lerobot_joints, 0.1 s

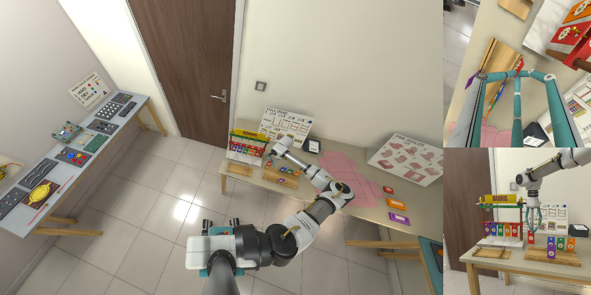R joints 70 65 -87 99 76 -75 56, 559 -428 129, 5 -2 -100, 94 -34 6, 1, tips 0 -7 200, 4 4 199, -6 4 199. Torso joints 464. Base. Camera 47 -14 1195, 53 -1 -85, -3 -100 -1
{"j1.pos": 69.9, "j2.pos": 64.7, "j3.pos": -86.8, "j4.pos": 99.1, "j5.pos": 75.6, "j6.pos": -74.9, "j7.pos": 56.4, "grip.pos": 0, "thumb_x.pos": 0.0, "thumb_y.pos": -7.0, "thumb_z.pos": 199.6, "index_x.pos": 3.8, "index_y.pos": 4.4, "index_z.pos": 199.4, "middle_x.pos": -6.0, "middle_y.pos": 4.4, "middle_z.pos": 198.7, "t1.pos": 464.5, "forward.pos": 0.0, "left.pos": 0.0, "turn_left.pos": 0.0}

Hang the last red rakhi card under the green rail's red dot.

{"j1.pos": 72.5, "j2.pos": 63.0, "j3.pos": -86.1, "j4.pos": 105.6, "j5.pos": 72.8, "j6.pos": -78.2, "j7.pos": 63.9, "grip.pos": 0, "thumb_x.pos": 0.0, "thumb_y.pos": 2.1, "thumb_z.pos": 196.6, "index_x.pos": -6.1, "index_y.pos": -4.3, "index_z.pos": 194.5, "middle_x.pos": 1.2, "middle_y.pos": -0.9, "middle_z.pos": 195.5, "t1.pos": 465.3, "forward.pos": -0.1, "left.pos": 0.0, "turn_left.pos": 0.0}
